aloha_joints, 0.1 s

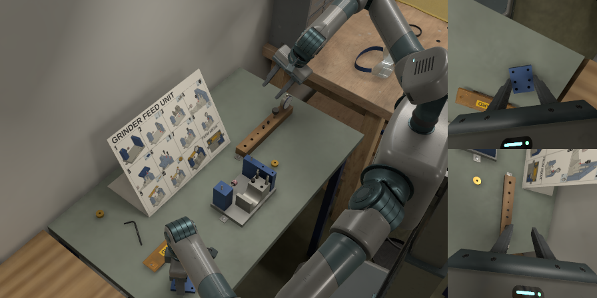R joints 108 49 -100 132 -102 80 4, 547 -205 189, 38 3 -92, 91 -17 37, 50. L joints 41 73 -45 111 -103 92 -125, 488 492 13, 0 0 -100, -38 92 1, 58. Torso joints 734. Camera 72 1131 1487, 28 -59 -76, -88 -48 4
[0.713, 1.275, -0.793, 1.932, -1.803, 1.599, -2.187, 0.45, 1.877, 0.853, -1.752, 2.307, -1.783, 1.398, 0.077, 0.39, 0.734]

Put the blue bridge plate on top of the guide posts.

[0.730, 1.277, -0.785, 1.943, -1.788, 1.622, -2.178, 0.37, 1.877, 0.853, -1.752, 2.308, -1.783, 1.398, 0.077, 0.39, 0.734]
